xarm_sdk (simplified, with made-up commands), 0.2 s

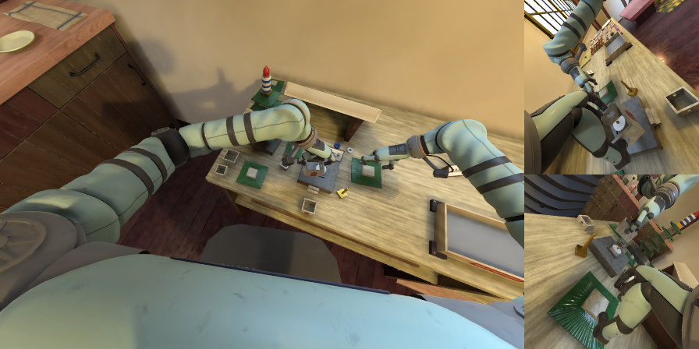R 441 -312 52, 0 0 -100, 10 99 0, 31, tips 13 9 91, 13 70 91, 5 36 62. L 397 -106 100, -2 0 -100, -10 100 0, 33, tips 13 -8 94, 13 -69 93, 5 -38 53. Base. Head 8 58. Camera 126 8 581, 41 8 -91, 14 -99 -2
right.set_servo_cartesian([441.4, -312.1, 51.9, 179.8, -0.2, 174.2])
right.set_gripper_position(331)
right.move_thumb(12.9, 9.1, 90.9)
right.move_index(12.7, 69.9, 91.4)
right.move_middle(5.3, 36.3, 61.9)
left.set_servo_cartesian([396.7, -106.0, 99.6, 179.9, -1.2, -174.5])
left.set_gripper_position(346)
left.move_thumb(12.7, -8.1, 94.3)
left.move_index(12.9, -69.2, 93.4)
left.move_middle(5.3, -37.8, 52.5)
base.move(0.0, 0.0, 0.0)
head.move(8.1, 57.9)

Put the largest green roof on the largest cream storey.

right.set_servo_cartesian([441.3, -312.1, 52.0, 179.8, -0.2, 174.2])
right.set_gripper_position(330)
right.move_thumb(12.1, 8.9, 91.2)
right.move_index(12.7, 70.0, 91.3)
right.move_middle(5.3, 36.4, 62.0)
left.set_servo_cartesian([405.0, -120.2, 100.5, 179.8, -1.3, -184.0])
left.set_gripper_position(187)
left.move_thumb(13.0, -17.9, 93.4)
left.move_index(14.1, -59.7, 91.5)
left.move_middle(5.3, -37.3, 53.2)
base.move(-0.1, 0.2, 0.0)
